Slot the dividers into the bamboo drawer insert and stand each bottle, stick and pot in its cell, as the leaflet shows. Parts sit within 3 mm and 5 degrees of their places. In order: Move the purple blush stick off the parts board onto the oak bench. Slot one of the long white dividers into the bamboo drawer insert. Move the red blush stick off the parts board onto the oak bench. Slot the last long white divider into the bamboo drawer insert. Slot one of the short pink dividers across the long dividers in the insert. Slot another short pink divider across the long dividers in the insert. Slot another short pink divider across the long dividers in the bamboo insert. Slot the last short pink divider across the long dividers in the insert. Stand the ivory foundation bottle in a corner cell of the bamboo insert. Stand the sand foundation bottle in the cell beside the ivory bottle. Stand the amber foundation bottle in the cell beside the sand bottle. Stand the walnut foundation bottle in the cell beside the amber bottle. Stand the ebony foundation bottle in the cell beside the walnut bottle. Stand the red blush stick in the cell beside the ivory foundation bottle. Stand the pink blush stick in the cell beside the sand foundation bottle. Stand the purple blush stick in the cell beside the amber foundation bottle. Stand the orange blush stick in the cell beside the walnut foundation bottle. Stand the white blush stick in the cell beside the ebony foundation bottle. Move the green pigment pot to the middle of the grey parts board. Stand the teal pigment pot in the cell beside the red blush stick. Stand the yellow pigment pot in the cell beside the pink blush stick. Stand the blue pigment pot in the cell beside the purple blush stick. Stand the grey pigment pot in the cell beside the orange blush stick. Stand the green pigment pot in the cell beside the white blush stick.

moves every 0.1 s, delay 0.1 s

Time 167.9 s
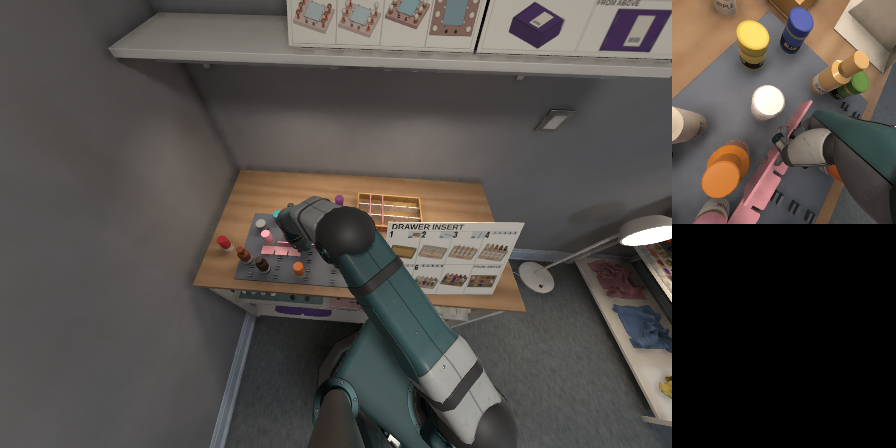C558 R454700348441580511579560485000t539573597i520542617m506540564e501579293 E535558

R500488500
R500492500
R500495500
hold
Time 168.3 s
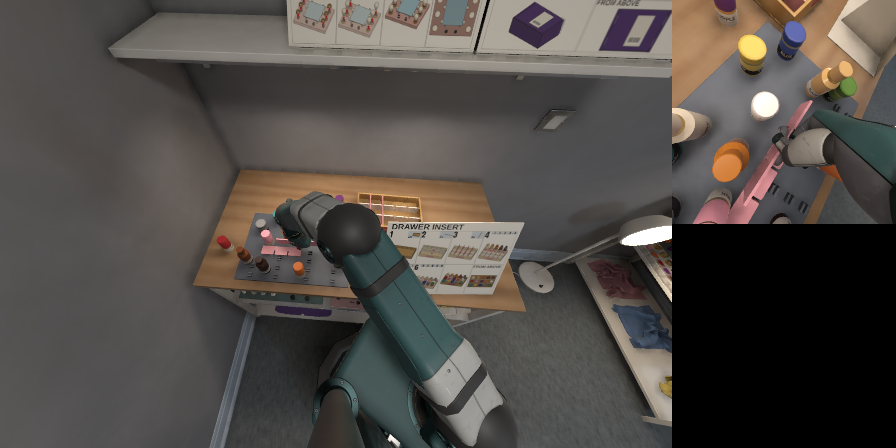C558 R454695348441580511579560485000t539573597i520542617m506540564e503575292 E535558

hold
hold
R501488500
R501474500
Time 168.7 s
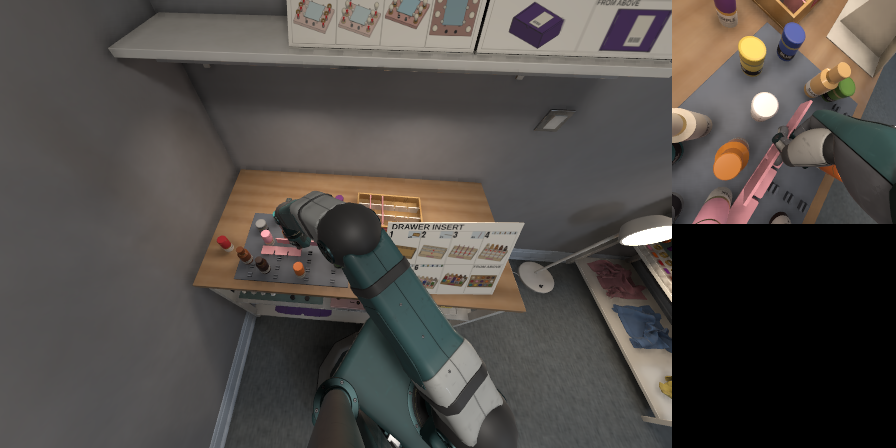C558 R454694348441580511579560485000t539573597i520542617m506540564e503575292 E535558

R504461501500499500500
R511455503500496500500
R525465510500491500500
R539481515500485500500
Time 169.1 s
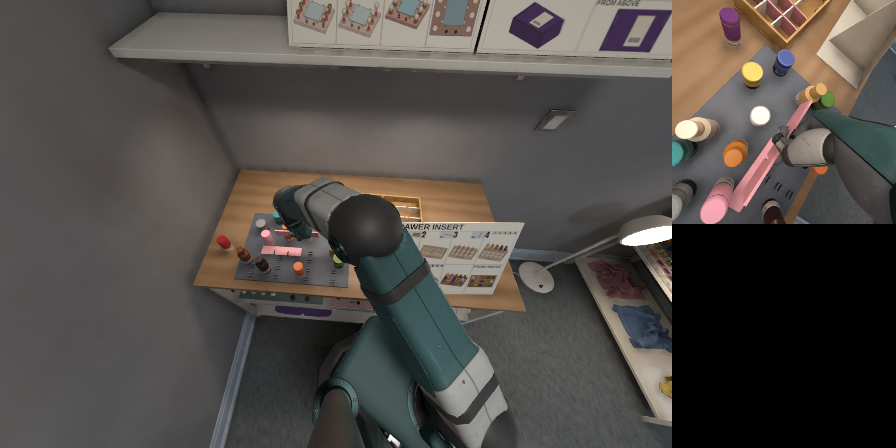C558 R458677349440580508579560489000t539573597i520542617m506540564e507565288 E535558

R547495519500482500500
R550503519500482500500
R551507519499482500500
R550507519499481500500
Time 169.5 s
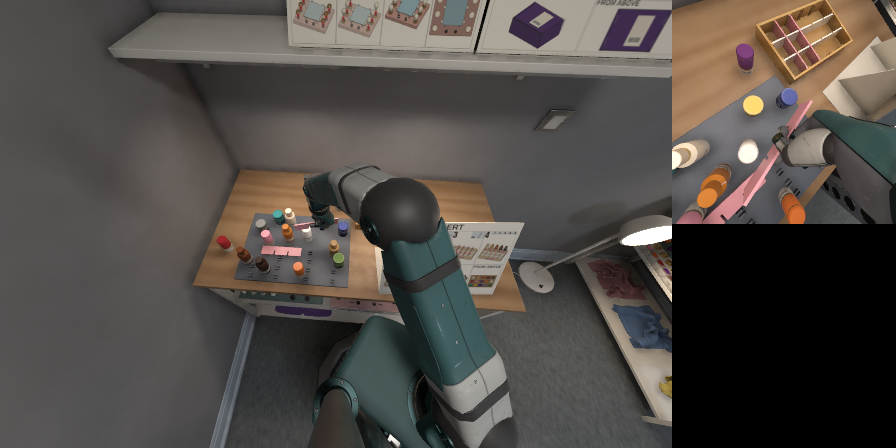C558 R478676356440580493579560510000t539573597i520542617m506540564e518561291 E535558

R550507519500481500500
R550507519500481500500
R550506519500481500500
R549507519500481500500
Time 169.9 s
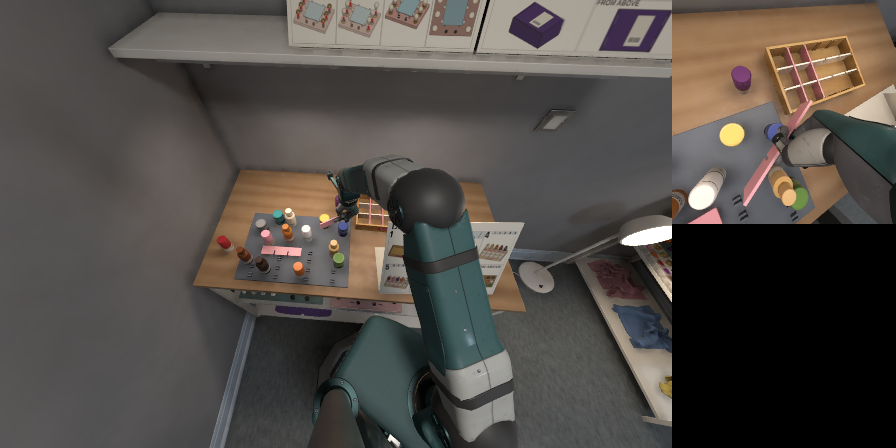C558 R500679364445580475573560532000t539573597i520542617m506540564e529563298 E535558

R549507519500480500500
R549506519500480500500
R549506519500480500500
R548507519500479500500
